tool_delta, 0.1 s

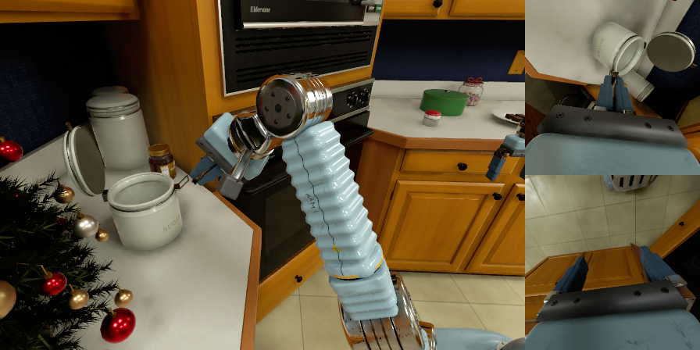R 744 409 692, 0 100 0, -100 0 0, 94. L -105 238 404, -64 66 39, -68 -73 11, 8. Camera 1335, 0 51 86, 100 0 0

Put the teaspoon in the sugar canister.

R500500500500500500500 L496533493487511535492
